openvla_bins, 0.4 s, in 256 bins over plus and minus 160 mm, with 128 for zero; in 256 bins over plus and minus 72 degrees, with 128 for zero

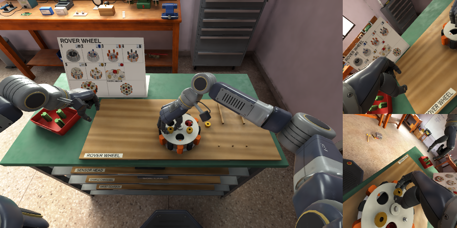R -2 61 639, 0 61 79, -97 19 -14, 17, tips 16 31 124, 24 63 125, 7 64 125, -10 42 56, -22 41 51. L -294 -4 591, 0 61 79, -26 76 -59, 23, tips 15 -20 125, 15 -73 126, 7 -44 74, -10 -40 66, -21 -39 60. Base. Head 0 52. Camera 638, 0 -61 -79

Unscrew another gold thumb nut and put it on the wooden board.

128 128 128 128 73 57 8 128 128 128 128 128 128 128 128 128 128 128 128 128 128 128 128 128 128 128 128 128 62 128 128 128 128 128 128 128 128 128 128 128 128 128 128 128 128 128 128 128 128
